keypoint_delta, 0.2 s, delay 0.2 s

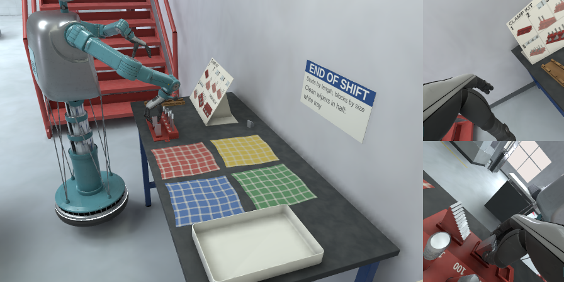R -291 781 1614, -1 100 2, -95 -1 -30, 19, tips 16 29 124, 22 63 125, 5 64 125. L -439 585 2132, 0 100 0, -84 0 -55, 96, tips 15 12 123, 21 -106 124, 4 -106 125. Base. Camera 834, 1 49 87, 100 -2 0

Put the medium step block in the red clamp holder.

R502502498482500500511500509t502523492i499484494m500494498 L500500500
